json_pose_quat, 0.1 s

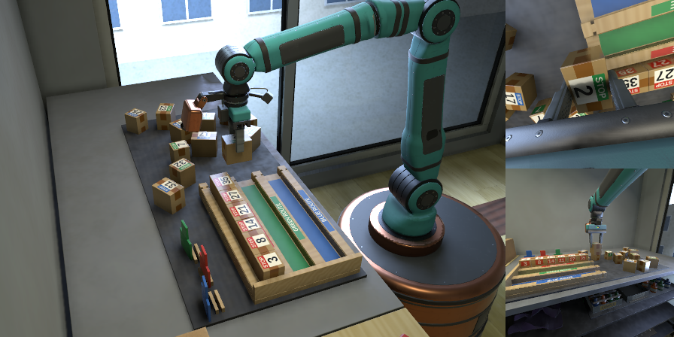R 664 169 154, -1 0 -100, -28 96 0, 50. Camera 677 1324 852, -4 -83 -56, -100 5 0
{"arm": {"position": [0.664, 0.169, 0.154], "rotation": [0.003, 0.141, -0.990, 0.001], "gripper": 0.050}}

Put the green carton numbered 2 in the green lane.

{"arm": {"position": [0.635, 0.243, 0.155], "rotation": [0.002, -0.022, -1.000, -0.001], "gripper": 0.047}}
